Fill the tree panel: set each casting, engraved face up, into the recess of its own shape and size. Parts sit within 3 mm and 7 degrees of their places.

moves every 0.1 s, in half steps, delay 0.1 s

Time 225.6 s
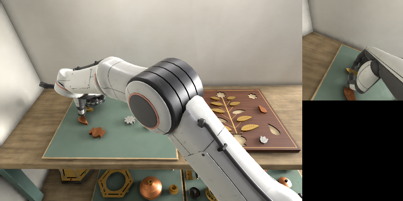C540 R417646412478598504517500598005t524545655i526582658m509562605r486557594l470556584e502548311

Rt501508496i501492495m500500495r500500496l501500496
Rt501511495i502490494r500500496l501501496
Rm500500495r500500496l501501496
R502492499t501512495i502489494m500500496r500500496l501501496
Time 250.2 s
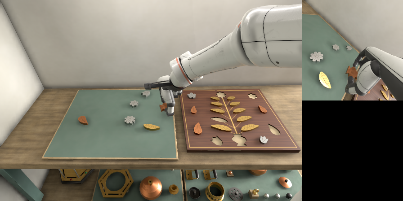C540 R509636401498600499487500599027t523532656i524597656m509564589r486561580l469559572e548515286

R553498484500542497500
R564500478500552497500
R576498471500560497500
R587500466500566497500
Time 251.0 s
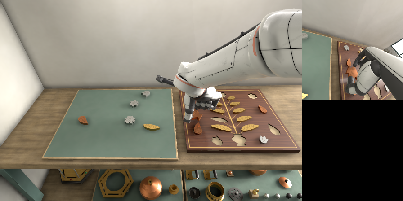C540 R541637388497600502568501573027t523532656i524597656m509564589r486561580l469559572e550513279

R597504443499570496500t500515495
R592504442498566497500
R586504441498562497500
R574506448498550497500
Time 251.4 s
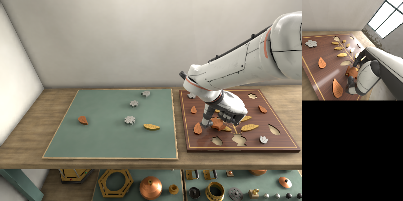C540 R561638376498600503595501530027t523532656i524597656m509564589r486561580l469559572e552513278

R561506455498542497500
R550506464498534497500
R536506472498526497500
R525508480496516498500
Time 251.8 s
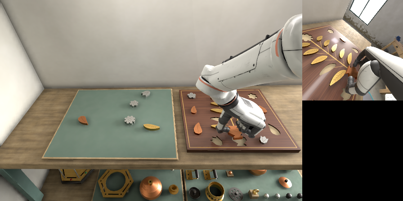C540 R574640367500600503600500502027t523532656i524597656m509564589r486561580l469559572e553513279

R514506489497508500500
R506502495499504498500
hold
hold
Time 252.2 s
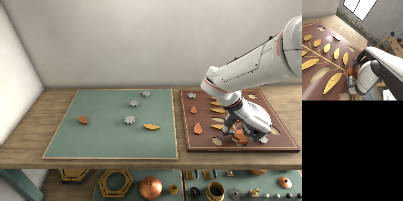C540 R576641365500600502600500496027t523532656i524597656m509564589r486561580l469559572e553513280

R500498497
hold
R502498499
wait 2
R502506499500502500500
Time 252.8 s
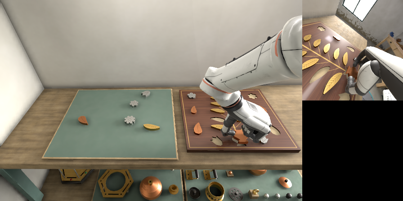C540 R576641365501600502600499496027t523532656i524597656m509564589r486561580l469559572e553513280

R502514499
R502516499
R500510497
R500504497
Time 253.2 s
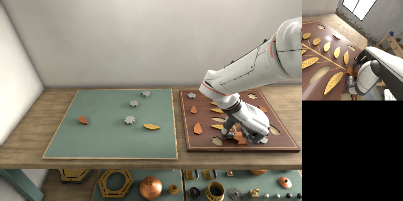C540 R576645365501600502600499495027t523532656i524597656m509564589r486561580l469559572e553514283

R502502499
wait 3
R500500497t500508498i501492497
Rt499500500i500499500
Rt500499501i500501500
R502498499t497499502i500502500
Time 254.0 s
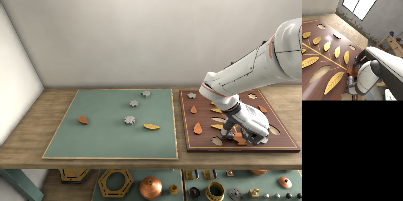C540 R576645365501600502600499495027t523532656i524597657m509564589r486561580l469559572e553514283

R502482499t501497506i499503500
R497464500t499497508i499503500
R484464502503498500500t500497505i499505505m500499504r500499502l500499502
R465478507506496501500t498500499i499504505m500499508r500500505l501496504
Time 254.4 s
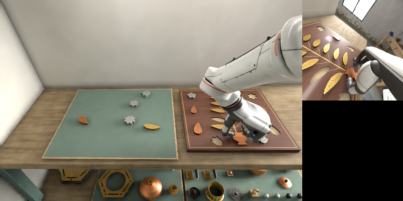C540 R575640365501600503600500495033t522528664i523602658m509564590r486561580l469559573e553513279

R425484517510490500500m500499508r500498505l501498507
R391486526513486500500t500501497m500500509r500497509l501499505
R375490528514484502500m500499508l500500503
R374492526512484503500t501500499m500499506r500499507l500500502
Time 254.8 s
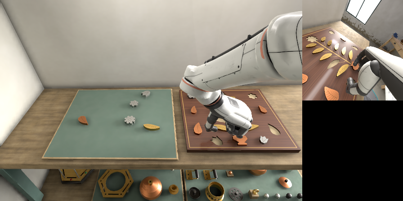C540 R554637371501599511600499504033t521529661i522604662m509563602r486557590l469556579e549513279

R375494528514482505500m500499504r500500503l500500502
R378496528514482505500r500500502l501500502
R374498529515482506500r500500501l501500502
R378500528515484506500l501500503
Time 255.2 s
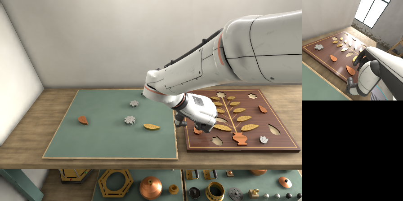C540 R526636378498598521599499516032t522529660i522604662m509562605r486557593l470556582e542515283

R378502528515482506500
R376506530513482507500
R378508528515482509500
R381510529515482509500
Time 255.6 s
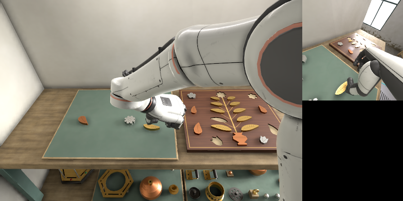C540 R499637385492595531596499528032t522529660i522604662m509562606r486557594l470556584e531519289

R390512527513484507500
R398514525510486507500
R417514521510488507500
R437514516508488507500
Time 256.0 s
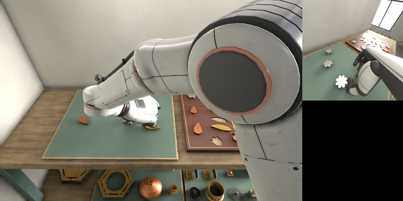C540 R476640391485592537593500537032t522529660i522604662m509562606r486557594l470556584e520525293

R456516511506490505500
R472518506
R485512504502498503500
hold
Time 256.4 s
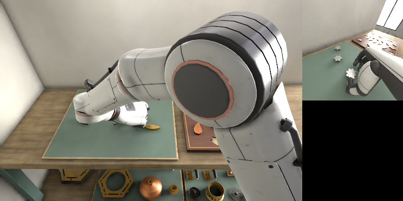C540 R469643393482590539591500541032t522529660i522604662m509562606r486557594l470556584e516528295

hold
hold
hold
R503510500t501505495i501495495
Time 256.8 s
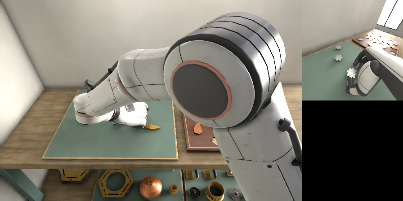C540 R469643393481590540591501541032t522529660i522604662m509562606r486557594l470556584e517527295

R503518500501498502500
R503514500i501496496
R502502499t501501498i501497499
Ri501495500
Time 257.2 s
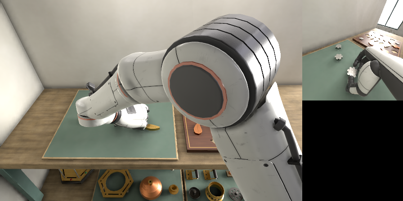C540 R469646393480590540591501542025t523534655i524599656m509562606r486557594l470556584e516528296

Rt501501500i501495500
Rt500504500i500495500
Rt500505499i500497499m500500499
Rt501511497i501492496m500500496r500500497l500500498
Rt501516495i502487494m500499495r500500496l500500496
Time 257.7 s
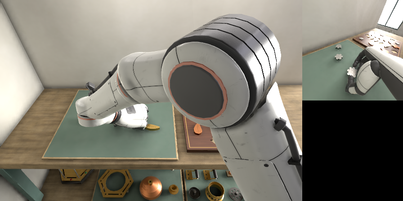C540 R469646393480590540591501542023t524534655i524596657m509562604r486557593l470556584e516528296

Rt501517494i502485493m500500495r500500496l501501496
Rt501518494i503484493m500500495r500500496l501501496
R502494499m500500495r500500496l501501497
R502486499m500500496r500501496l500501497
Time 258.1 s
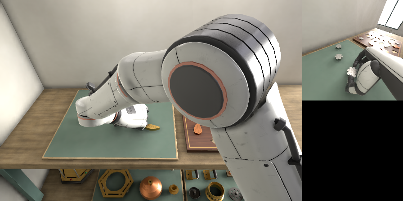C540 R469646393480590540591501542023t524535655i524596657m509561597r486557587l470557578e516528296

R500476500m500500496r500501496l500501497
R500470500m500500496r499501496l500501497
R502476499m500500496r499501496l500501497
hold
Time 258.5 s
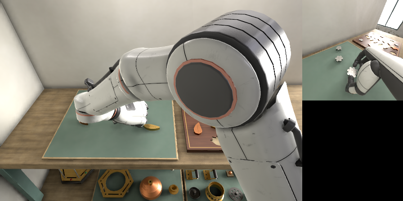C540 R469641393480590540591501542023t524535655i524596657m509561592r486558582l470558574e518526294

Rm500502498r500502497l500501498
hold
R506496501
R523490507500502500500
R548484516500506500500
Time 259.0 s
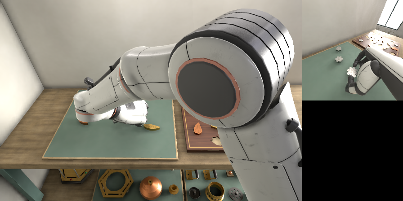C540 R470641393481590540591501542024t524535655i524596657m509563590r486560580l469560572e519526294

R580480529500510500500
R608482538500512500500m500501499r499502499
R617486541500514500500
R620486541500514500500
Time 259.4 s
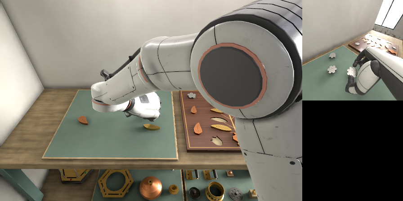C540 R489637400483590541594501535024t524535655i524596657m509564589r486561579l469560572e528523295

R616486542500514500500
R617488541502514499500
R616490542502514499500
R616494539502516499500
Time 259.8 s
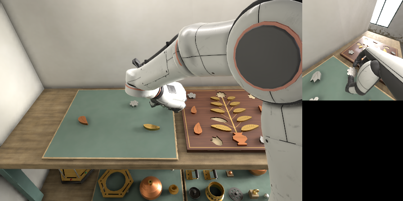C540 R515635410487590542597502526024t524535655i524596657m509564589r485561579l469560572e536521297

R617494541502516499500
R619496543502514499500
R616498542502514499500
R615502541502514499500
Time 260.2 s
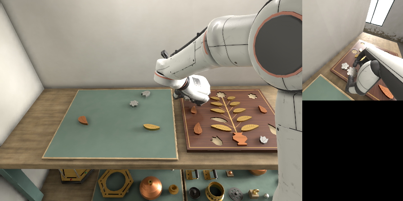C540 R541635419491590543599503516024t524535655i524596657m509564589r485561579l469560572e543521301

R610504539502514499500
R605504538502514499500
R588506533502512499500
R574506527502510499500
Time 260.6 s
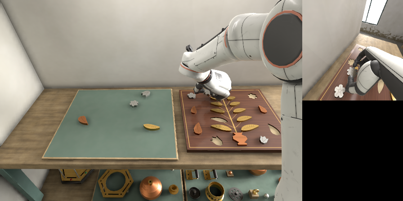C540 R564636428494590544600503506024t524535655i524596657m509564589r485561579l469560572e549524308

R559510520502508499500
R544510514503506498500
R530514510
R516512505502504499500
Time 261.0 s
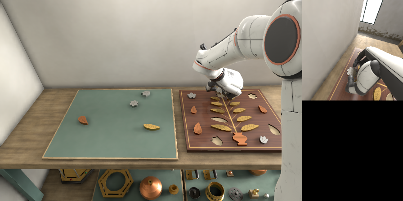C540 R576639432497589545600503502024t524535655i524596657m509564589r485561579l469560572e552527312

R508508501
hold
hold
hold
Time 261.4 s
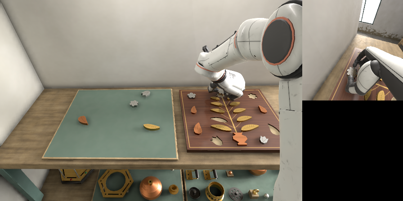C540 R577641433498589545600502500024t524535655i524596657m509564589r485561579l469560572e552528313

hold
R500504500
R500512500
R502514499
R502510499
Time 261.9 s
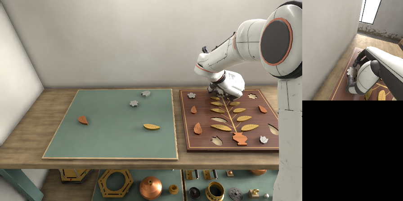C540 R577643433498589545600502500024t524535655i524596657m509564589r485561579l469560572e552529315

R502506499
hold
Rt501518493i502485494
hold
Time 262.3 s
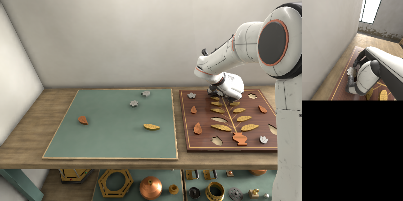C540 R577644433498589545600502500024t523535655i524596657m509564589r485561579l469560572e552529315

hold
R500500497t501509497i502492497
Rt500499500i500499500
R502500499499498498500i500501500
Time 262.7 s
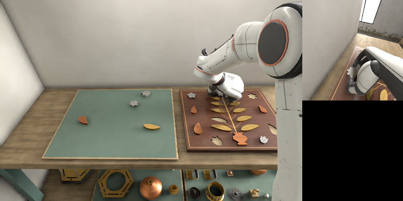C540 R577644433498589545600502500024t523535655i524596657m509564589r485561579l469560572e552529315

R502496499t500498500i500502500
R500484497500500500500t500497500i500503500
R498470497t499495502i499505500m500499503r500499502l500499502
R486470495500494500500t500497502i499505502m500498509r500498506l501497504
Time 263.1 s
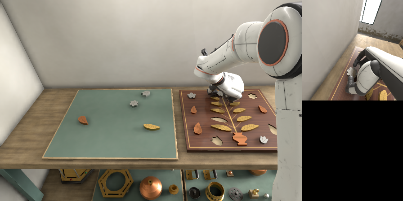C540 R577642433498590545600502501028t523532655i524598657m509564589r485561579l469560572e552528314

R466478496496486501500t500499501i499503501m500497511r501495507l501497508
R430482491492472499500m500499510r500498508l501499505
R396484486488460497500m500500507r500500505l500500503
R382486485485454497500r500501505l500500502
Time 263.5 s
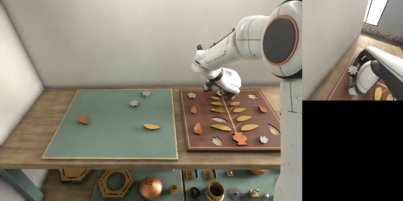C540 R566638431493591540599501516030t523530657i523602658m509561602r486557588l469557580e549525309

R378488486485452497500m500500503r500500503l500500502
R378490486486452495500r500500503l501500502
R377492484487450493500r500499502l501500502
R379496484487452493500l501500502
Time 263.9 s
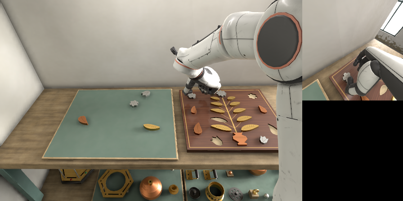C540 R539636428486596526587500549030t523530657i523602658m509562605r486558592l469557582e543523305

R375498485487452493500l500499502
R375500485488452491500
R377502484491452492500l501499501
R377504484491452492500
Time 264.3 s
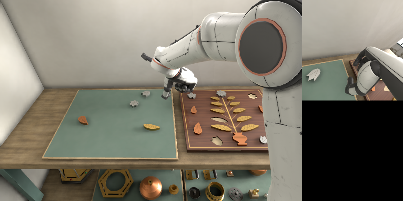C540 R511636425487599511564499577030t523530657i523602658m509562605r486557594l469556584e536525305

R379506484493454490500
R385510485494456489500
R396510486495460491500
R413512489498466494500
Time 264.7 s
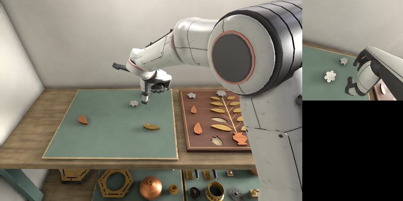C540 R486638421495600502535500594030t523530657i523602658m509562605r486557594l470555584e528529307

R433514491499474496500
R454516493499482498500
R471516495499488498500
R488508497
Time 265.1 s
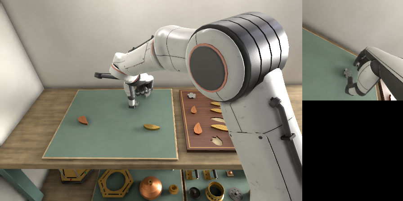C540 R473642420499600500518500598030t523530657i523602658m509562605r486557594l470555584e524532309

R496502498
R502498499
hold
hold
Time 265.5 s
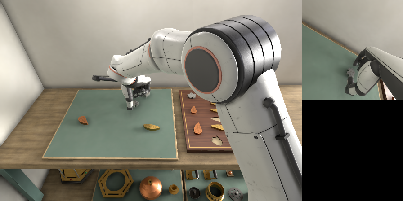C540 R471643420499600500517500599030t523530657i523602658m509562605r486557594l470555584e523532309

hold
R502510499t501505498i501495498
R502520499501500502500
R503516498
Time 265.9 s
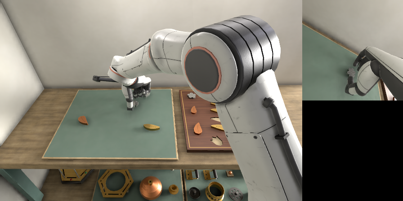C540 R471646420499600500517500599025t524534655i524598657m509562605r486557594l470555584e523533310

Rt500502499i501495500
R500496497
R500498497t500503500i500495500
Rt500505500i500495500
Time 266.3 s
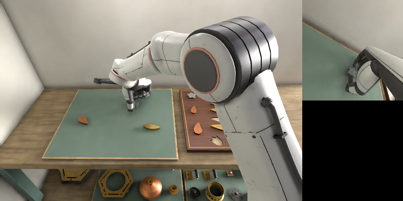C540 R471646420498600501517500599020t524536654i524593657m509562605r486557594l470555584e523533310

Ri500495500
Rt500502499i500497499
Rt501508497i502492496m500500496r500501497l500501497
R502494499t502514494i503487493m500499495r500500496l501500496
R502486499t502515494i503486493r500500496l501501496
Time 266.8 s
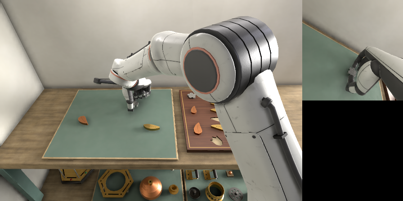C540 R471646420498600501517500599019t524537655i525592657m509562603r486557592l470556583e523533310

R502474499t501517494i502484493m500500495r500500496l501501496
R502468499t501517494m500500495r500500496
R500476500m500500496r500501496l500501497
Rm500500496r500501496l500501497
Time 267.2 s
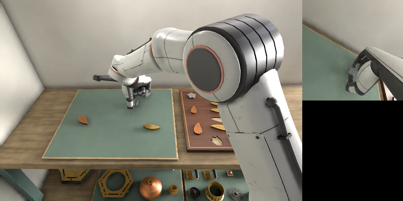C540 R472641420498600501517499599019t524537655i524592657m509561597r486557587l470557578e524531309

Rm500500496r499501496l500501497
Rm500500496r499501496l500501497
R505496496m500501497l500501497
R524490499500504500500m500502498r500502497
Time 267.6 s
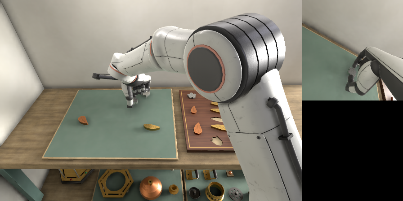C540 R471641420498600501517500599019t524537655i524592657m509561592r486558582l469559574e524531309

R552484503500510500500
R588482506498516501500m500502498r500502499
R615484505498520501500
R625484505500522500500
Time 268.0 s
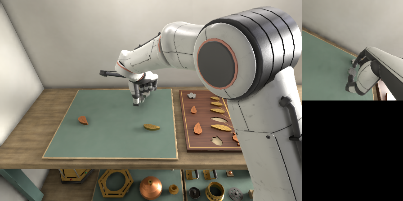C540 R486639421498600500526500597020t524537655i524592657m509564589r486560580l469559573e531527307

R626486506499522498500
R626488506499522498500
R627490508500522497500
R627490508500522497500
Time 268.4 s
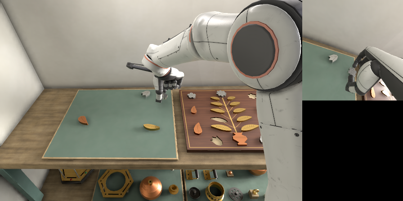C540 R513636422497600500541501591020t524537655i524592657m509564589r486560580l469559573e540523304

R626492506499522498500
R625492508499522498500
R625494508500522497500
R625496508500522497500
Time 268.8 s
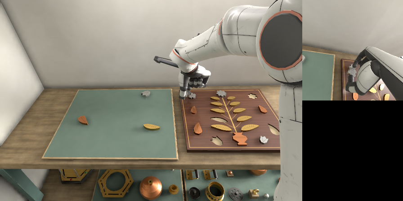C540 R540635424497600500556501583020t524537655i524592657m509564589r486560580l469559573e548522304

R628498505500524497500
R626498506500524497500
R625500508500522497500
R623502509500522497500
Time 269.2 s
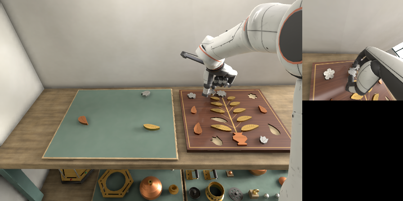C540 R568635426498600500569501572020t524537655i524592657m509564589r486560580l469559573e555523307

R627502508500522497500
R616504507500520500500
R606504507502520499500
R592506505500516497500
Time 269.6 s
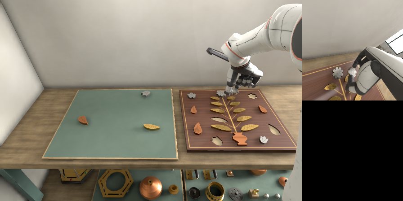C540 R594636427497600500580502561020t524537655i524592657m509564589r486560580l469559573e562527311

R576508504500514497500
R561508504500512497500
R548510503500508497500
R531510501500504497500
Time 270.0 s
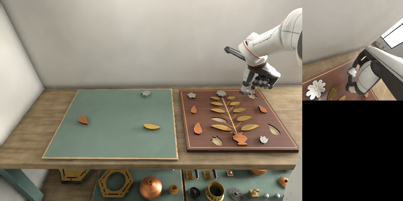C540 R610639428497600500585502552020t524537655i524592657m509564589r486560580l469559573e567530315

R519512498502504499500
R507506500
hold
hold
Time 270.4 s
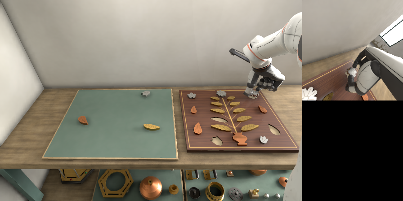C540 R614641428498600501586502550020t524537655i524592657m509564589r486560580l469559573e568531316

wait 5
R499496498
hold
R499498498
hold
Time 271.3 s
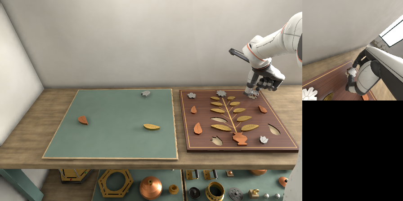C540 R614641428498600501586501550020t524537655i524592657m509564589r486560580l469559573e568531316

hold
R500504497
R502512499
R500514500
R499510498
